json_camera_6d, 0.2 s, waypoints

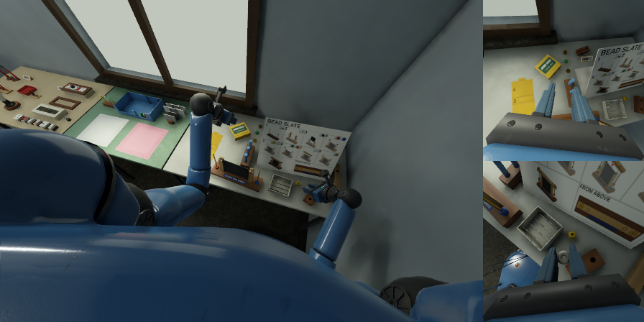R 328 134 792, -26 0 97, 88 -42 24, 24. L -50 -191 734, 36 -4 93, 81 51 -29, 33. Base. Camera 868, 0 -50 -87
{"right": {"position": [0.328, 0.134, 0.792], "rotation": [-0.406, -0.907, -0.108, 0.876, -0.421, 0.236], "gripper": 0.024}, "left": {"position": [-0.050, -0.191, 0.734], "rotation": [0.462, -0.861, -0.214, 0.810, 0.508, -0.293], "gripper": 0.033}, "base": [0.000, 0.000, 0.000]}

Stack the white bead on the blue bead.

{"right": {"position": [0.275, 0.110, 0.779], "rotation": [-0.517, -0.843, -0.150, 0.785, -0.536, 0.311], "gripper": 0.020}, "left": {"position": [-0.049, -0.191, 0.734], "rotation": [0.462, -0.861, -0.213, 0.810, 0.508, -0.293], "gripper": 0.033}, "base": [0.000, 0.000, 0.000]}
